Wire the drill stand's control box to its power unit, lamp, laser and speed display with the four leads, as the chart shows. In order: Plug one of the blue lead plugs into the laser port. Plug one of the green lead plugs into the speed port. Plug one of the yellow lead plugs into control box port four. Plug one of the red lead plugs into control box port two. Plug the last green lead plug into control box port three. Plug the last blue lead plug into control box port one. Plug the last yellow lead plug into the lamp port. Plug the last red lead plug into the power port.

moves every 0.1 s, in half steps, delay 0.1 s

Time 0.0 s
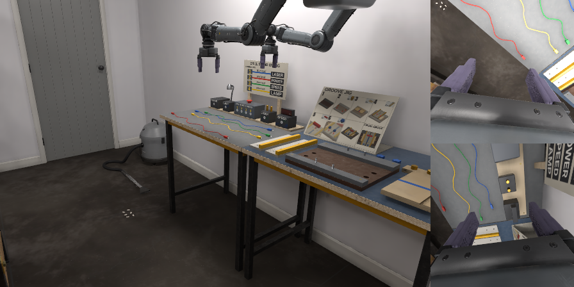C519 R583545740498600500580501560094e639505673 L491547694500600501592500461094e544497620

hold
B500500502
B500502508
B500504516
B500506525
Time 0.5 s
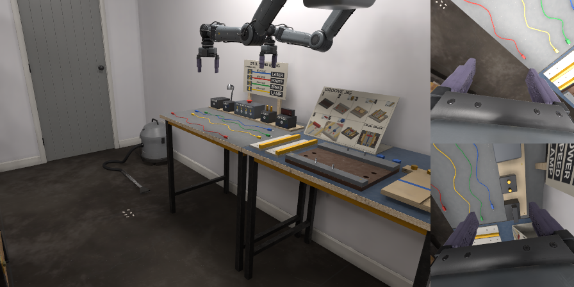C519 R579545738498600500579501562094e637505673 L489547690500600501593500463094e543497617

B500508533
B500511540
B501513547
B502516553
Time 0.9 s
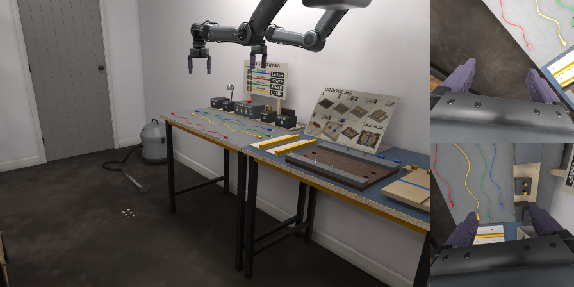C519 R560545728499600500571501571094e624505671 L476547669500600501597500474094e538497604

B503519559
B504522565
B505525570
B507528573
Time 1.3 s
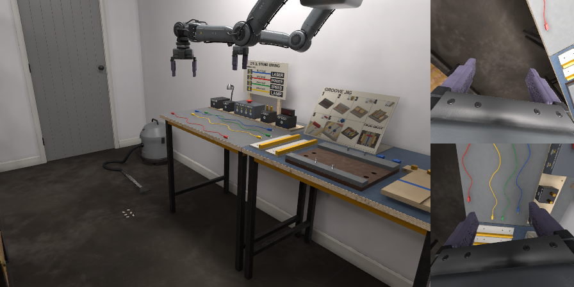C519 R528545707499600500555501583094e603505664 L457547633500600501600500494094e531497581

B510530576
B513532578
B516533580
B519534581
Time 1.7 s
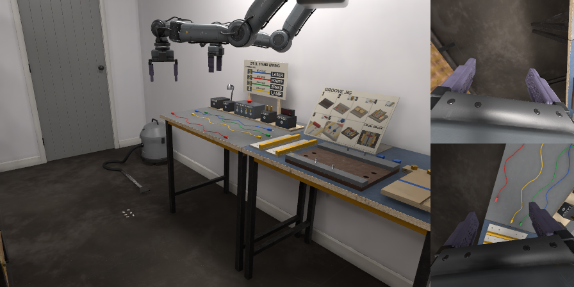C519 R492545673499600499534501594094e575505649 L441547584500600501598500518094e525497551

B522534582
B525533581
B527532578
B529530576
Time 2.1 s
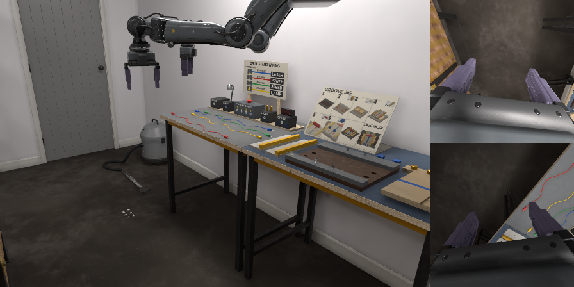C519 R459545631499600499510501600094e545505628 L431547532500600501591500542094e521497521

B529527573
B529524569
B529522563
B528519558
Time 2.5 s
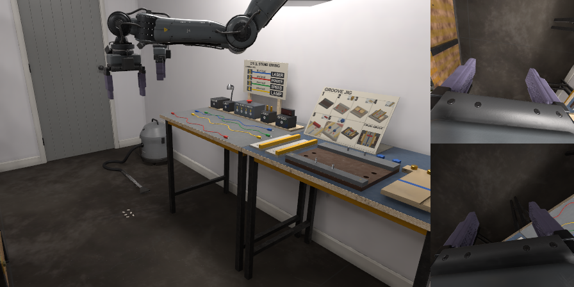C519 R436545591499600499488501599094e521505607 L430547489499600501580500560094e520497497

B526515552
B523512546
B520510539
B516508531
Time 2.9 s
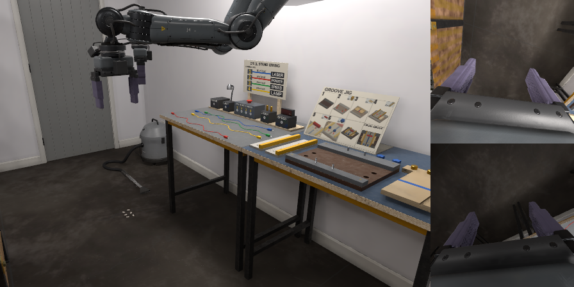C519 R424545563499600499474501597094e506505591 L433547461499600501570500571094e521497482

B512505523
B508503515
B504502508
hold
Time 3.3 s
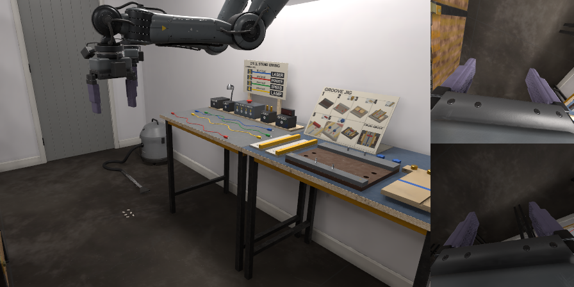C519 R421544553499600499469501595094e501505585 L435547451499600501567500575094e522497477

hold
hold
hold
hold
hold
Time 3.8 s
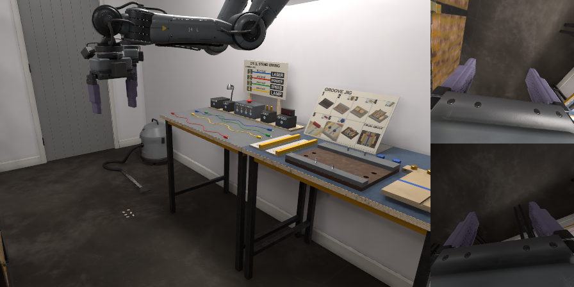C519 R421545553499600499469501595094e501505585 L435547452499600501567500575094e522497477

R498500501500502500500
R494502502499504502500
R489502503500508506500
R485502505498512509500
R479504506497514509500
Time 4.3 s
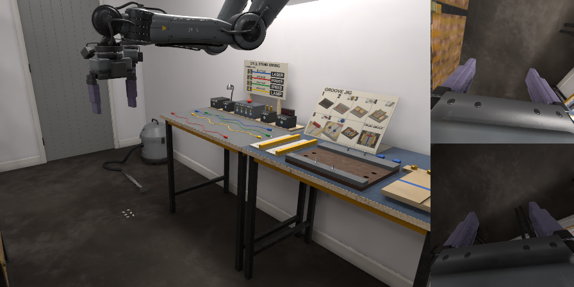C519 R419545554496600498473501596094e501505587 L435547452499600501567500575094e522497477

R473506508495518512500
R467504510496522514500
R464504511494524516500
R460506512491526519500
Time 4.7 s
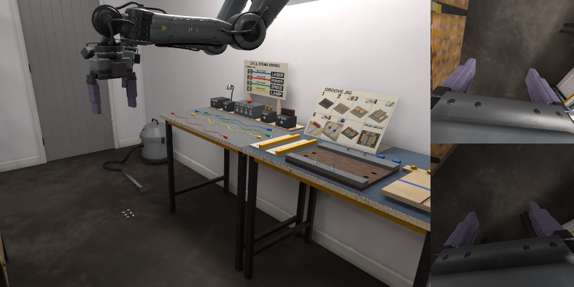C519 R413546555486599497488502599094e499506594 L435547452499600501567500575094e522497477

R458506515490528522500
R455504516488530522500
R453504516484530524500e491500555
R453504518483530526500e493500561
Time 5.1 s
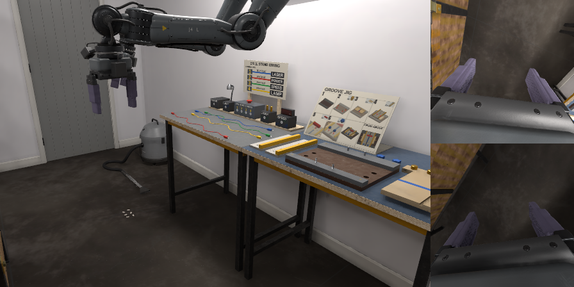C519 R403547558469595493509510599094e497507604 L435547451499600501567500575094e522497477

R454504520479530527500e494498564
R456504520474530526500e495496568
R457500523472528525500e496492570
R461500524470526526500e497488574
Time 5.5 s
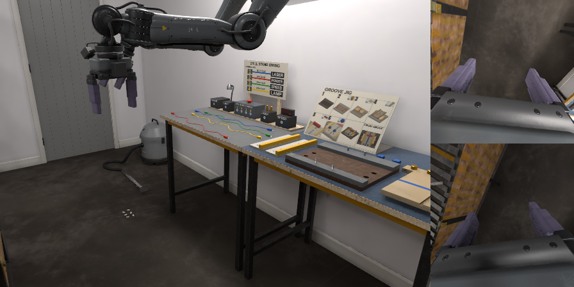C519 R393548563449585487528530591094e496506619 L435547452499600501567500575094e522497477

R468502524466524525500e499484580
R476502526461520522500e501480581
R485502527458516521500e502474583
R494504529457512517500e502468585
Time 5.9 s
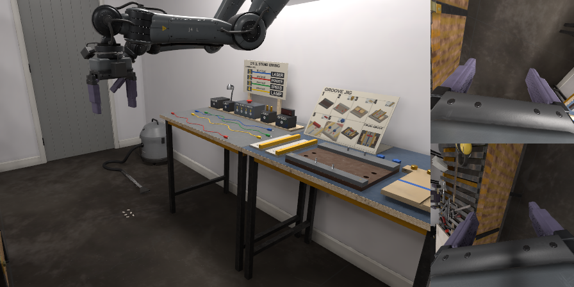C519 R386548568432570476535558574094e496501636 L435547452499600501567500575094e522497477

R507506531455506511500e504462584
R519506536454502506500e506456584
R533508540452498500500e508450583
R547510546450494494500e511446580
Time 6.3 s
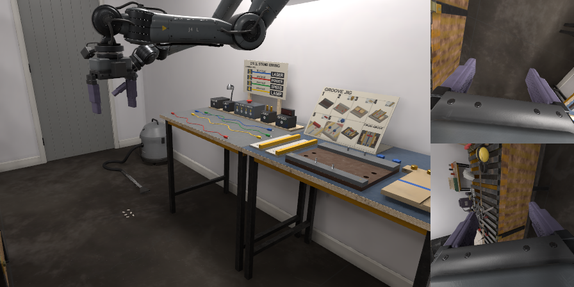C519 R388549576427554458533582547094e497492655 L435547451499600501567500575094e522497477

R562510553450490488500e513440578
R577510561453486481500e512432574
R590508569456484471500e512426569
R603504580458482463500e516422566
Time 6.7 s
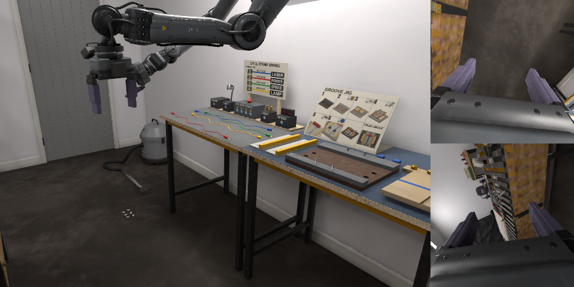C519 R404551588437542435541589518094e500477671 L435547451499600501567500575094e522497477

R614498589460482456500e516418560
R627490598464482450500e518414553
R636482607468482443500e518412547
R636480614472486433500e520418538
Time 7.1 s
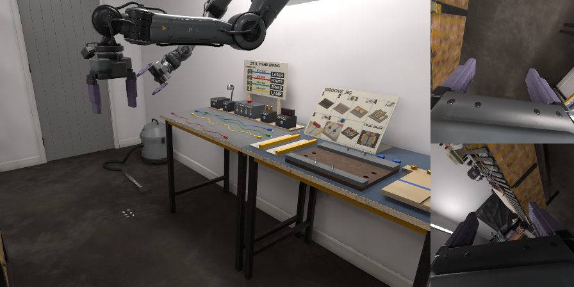C519 R430550609461539417569572502094e504457684 L435547452499600501567500575094e522497477

R621484612480496425500e514426527
R597494602489506422500
R574502593495516422500
R566512587499522421500
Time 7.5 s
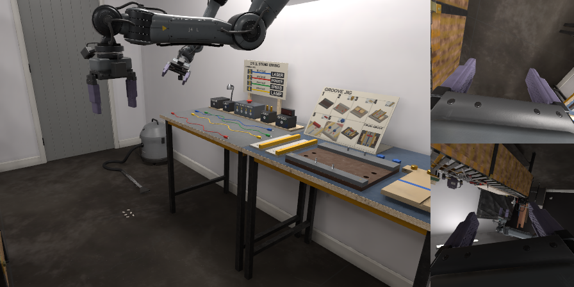C519 R454547633484544412597523494094e507444688 L435547452499600501567500575094e522497477

R563518585504526422500
R569520584508530422500
R579520583512534421500
R592520583514534421500
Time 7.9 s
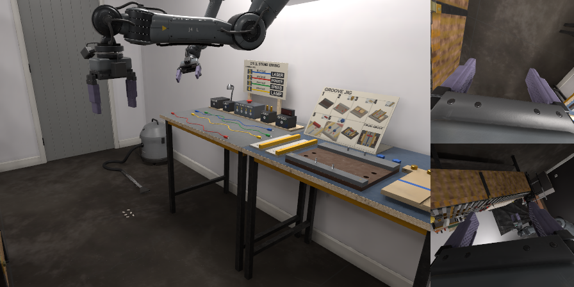C519 R470551652494554416590466472094e508438690 L435547452499600501567500575094e522497477

R605518586516536420500
R613512583519536423500
R614506581520536427500
R611498577521536429500
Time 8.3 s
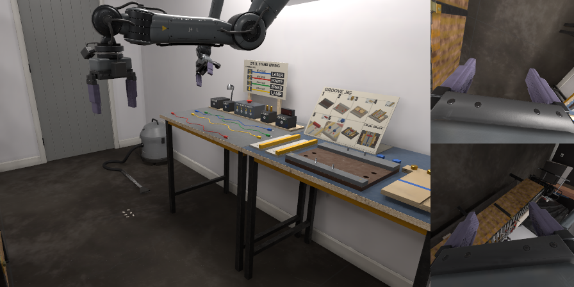C519 R493554671508564424545430445094e510433690 L435547452499600501567500575094e522497477

R608492574522534433500
R602486570523532439500
R601482564524530441500
R603480557525530443500e493488498
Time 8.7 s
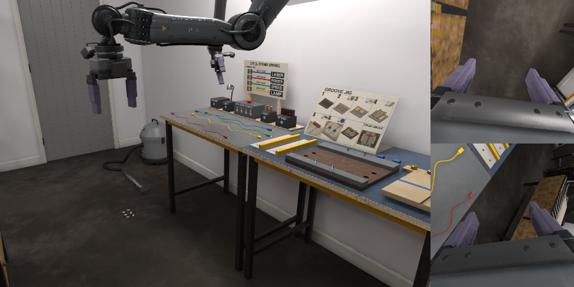C519 R516552687522570432492432428094e510430690 L435547452499600501567500575094e522497477

R605480552524528449500
R610482546523526451500
R610484538522524454500
R614484531520522456500
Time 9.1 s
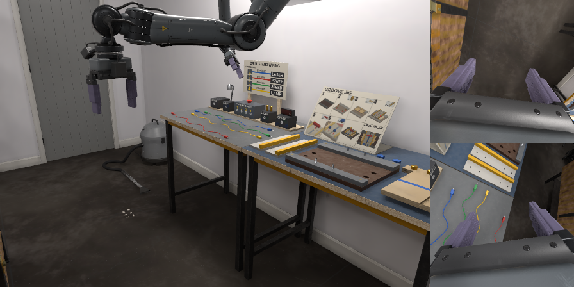C519 R540548698536570438453457423094e510430691 L435547452499600501567500575094e522497477

R614482526519520459500
R609480522518516463500
R599480516516512468500
R581482513511510474500
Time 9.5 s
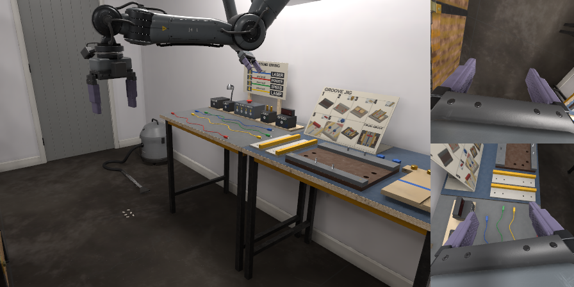C519 R564543704548566442433485427094e513433691 L435547452499600501567500575094e522497477

R563484508509508481500
R545488505506504486500
R526492503503502491500
R511498501
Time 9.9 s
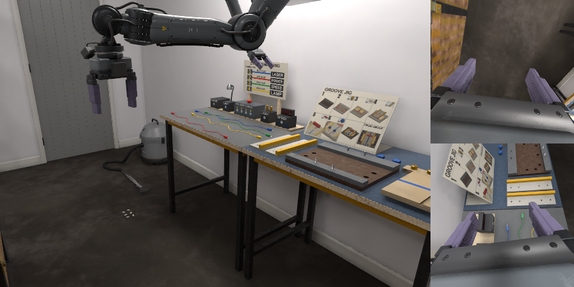C519 R577540705554563443428499431094e514435691 L435547452499600501567500575094e522497477

hold
R500500500
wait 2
R500502500 L500502500
R500508500 L500508500
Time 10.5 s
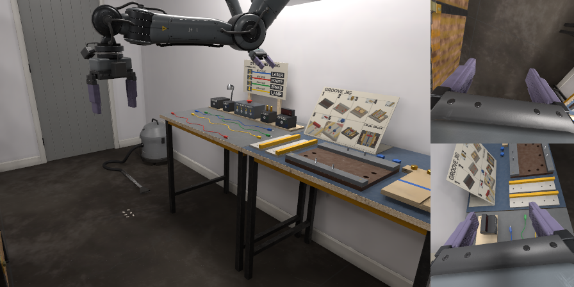C519 R578540705554562443428500431094e514435691 L435547452499600501567500575094e522497477

R500518500e498516501 L500518500e500516500
R500526500e498526499 L500526500e500528500
R500530500e498530499 L500530500e500536500
R500536500e498536501 L500536500e500538500
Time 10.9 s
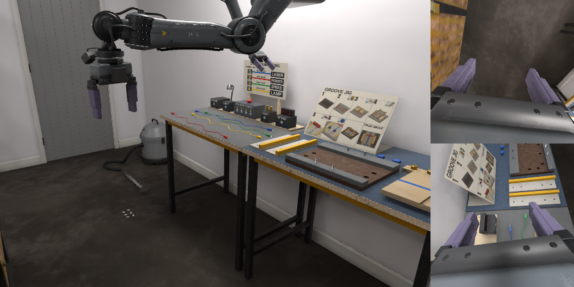C519 R578545705554562443428500431094e514441691 L435551452500600501567500575094e522502477

R498546499e500544500 L500544500e500542500
R502550501e502548499 L500552500e500542500
R500552500e502548501 L500552500e501542502
R500544500e500542500 L500544500e500542500
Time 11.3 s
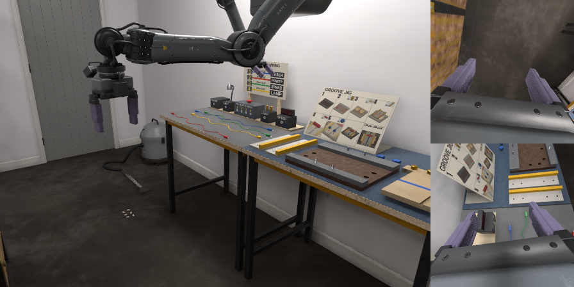C519 R578555705554562443428500431094e514452691 L435562452500600501567500575094e522512478

R498542501e500540500 L500542500e500542500
R501542502e500540500 L500542500e500542500
R500542500e500542500 L500542500e500542500
R500542500e498540501 L500542500e500542500
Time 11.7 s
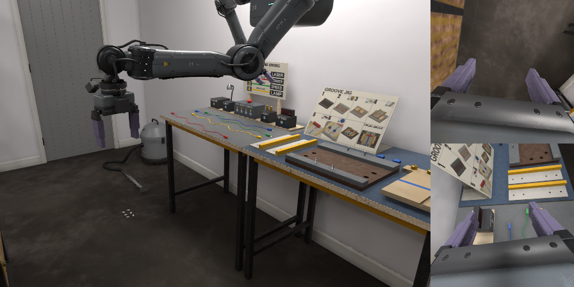C519 R578565706554562443428500431094e515461692 L435572452500600501567500575094e522521478

R502540499e498540501 L500538500e500542500
R500542500e498540501 L500540500e500542500
R500542500e500542500 L500544500e500542500
R500542500e498540501 L500542500e500542500
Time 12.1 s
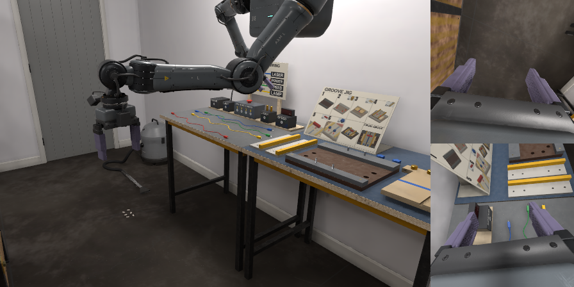C519 R578574705554562443428500431094e514470691 L435581452499600501567500575094e522530478

R500542500e498540501 L500542500e500542500
R500540500e498540501 L500540500e500542500
R500542500e500540500 L500542500e500542500
R500540500e498540501 L500540500e500542500
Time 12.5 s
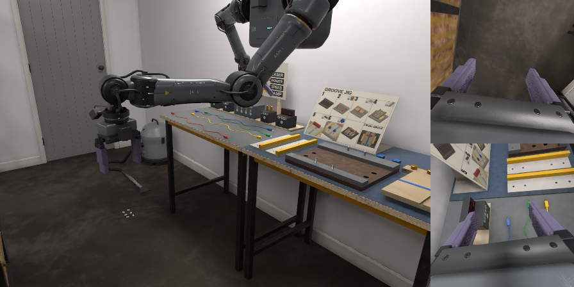C519 R578583705554562443428500431094e514479692 L435590452499600501567500575094e522540478

R498542501e498542501 L500542500e500542500
R501542502e500542500 L500542500e502542499
R500540500e500540500 L500540500e502540499
R500540500e500538500 L500540500e500540500
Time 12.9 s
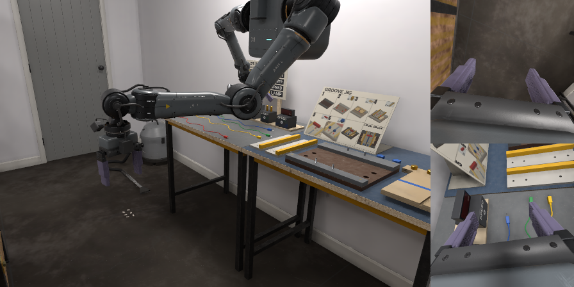C519 R577593706554562443428500431094e514489691 L435600452500600501567500575094e522549478

R500540500e498538501 L500540500e500540500
R500540500e498538501 L500540500e500540500
R502538499e498538501 L500538500e500540500
R500540500e498538501 L500538500e500540500
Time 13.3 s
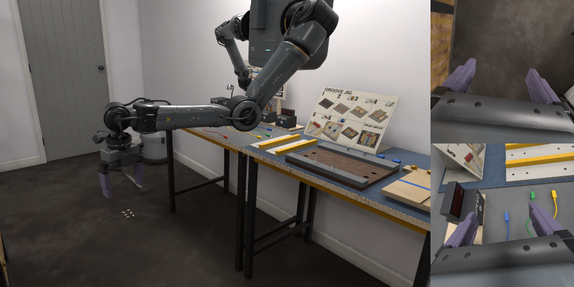C519 R578602705554562443428500431094e514498691 L435608452500600501567500575094e522558478

R500542500e500540500 L500540500e500540500
R498540501e498538501 L500540500e500540500
R500538500e498538501 L500540500e500540500
R500540500e498538501 L500540500e500540500
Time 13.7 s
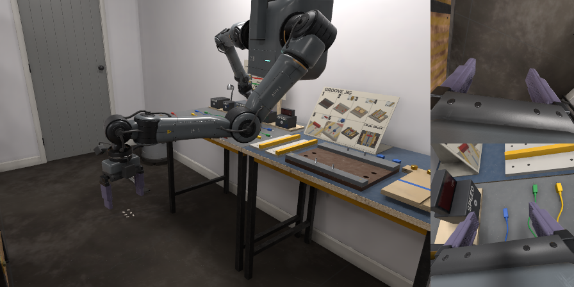C519 R577611705554562443428500431094e514506691 L435617452500600501567500575094e522567478

R500538500e498536501 L500536500e500540500
R500530500e496532499 L500530500e499540498
R500520500e496522499 L500522500e499532498
R501512502e498514499 L500514500e500518500
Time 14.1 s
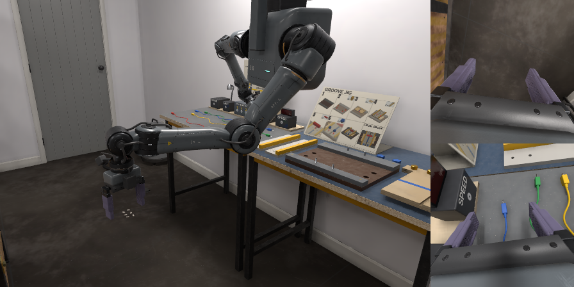C519 R578618705554562444428500431094e514513691 L435625452499600501567500575094e522575477

R498508501
hold
L500502500
hold
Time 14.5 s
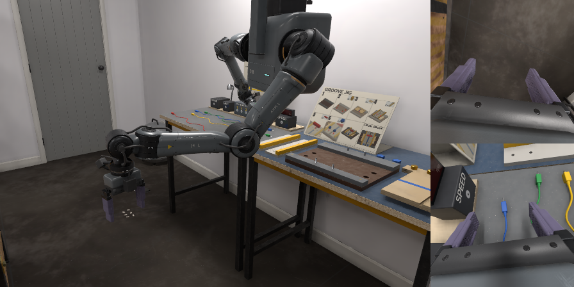C519 R577619706554562443428500431094e514514691 L435626452499600501567500575094e522576477

hold
R507506494502500499460
R511512486502500499460
R512516484500500500460
